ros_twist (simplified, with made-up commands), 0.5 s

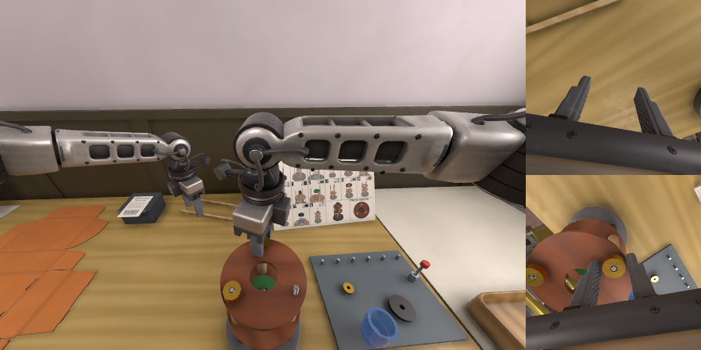R 340 67 254, 1 0 -100, 99 -16 1, 34. L 480 320 161, 0 0 -100, -50 -87 0, 58. Base. Camera 127 19 550, 82 18 -54, 21 -98 0

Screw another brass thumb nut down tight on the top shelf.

right_twist: {linear: {x: -0.001, y: 0.000, z: -0.001}, angular: {x: 0.02, y: 0.00, z: -1.50}}
right_gripper: {position: 0.017}
left_twist: {linear: {x: 0.000, y: 0.000, z: 0.000}, angular: {x: 0.00, y: 0.00, z: 0.00}}
left_gripper: {position: 0.058}
cmd_vel: {linear: {x: 0.000, y: 0.000}, angular: {z: 0.000}}
